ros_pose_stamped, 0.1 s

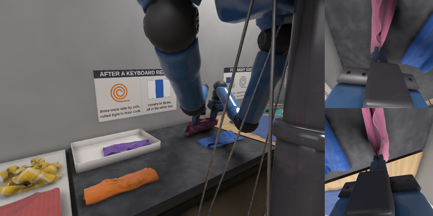R 526 -402 83, 26 -1 -97, 97 -1 26, 4. L 527 -249 83, 26 0 -97, -97 1 -26, 3. Base. Camera -242 438 388, 84 -50 -20, -52 -85 -4
right_pose: {position: {x: 0.5258, y: -0.4018, z: 0.0829}, orientation: {x: 0.706, y: 0.696, z: 0.089, w: 0.095}}
right_gripper: {position: 0.0039}
left_pose: {position: {x: 0.5272, y: -0.2492, z: 0.0829}, orientation: {x: -0.697, y: 0.706, z: -0.092, w: 0.091}}
left_gripper: {position: 0.0033}
base: {forward: 0.0000, left: 0.0000, turn_left: 0.000}

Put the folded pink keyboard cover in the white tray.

right_pose: {position: {x: 0.5380, y: -0.3871, z: 0.1151}, orientation: {x: 0.700, y: 0.690, z: 0.125, w: 0.131}}
right_gripper: {position: 0.0048}
left_pose: {position: {x: 0.5393, y: -0.2344, z: 0.1152}, orientation: {x: -0.691, y: 0.700, z: -0.128, w: 0.127}}
left_gripper: {position: 0.0045}
base: {forward: 0.0001, left: 0.0000, turn_left: 0.000}
